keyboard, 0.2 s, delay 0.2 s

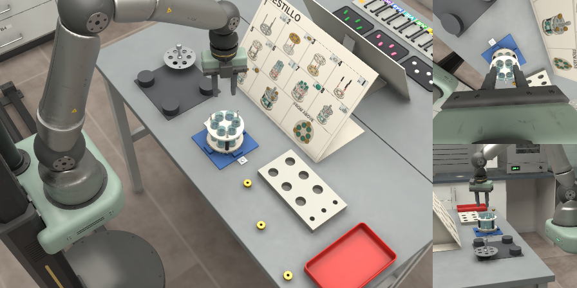R 20 992 894, 2 99 -14, 99 0 13, 36. Base. Camera 2004, 0 81 59, 100 0 0

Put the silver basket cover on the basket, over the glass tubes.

> a3 r5 w5 e1
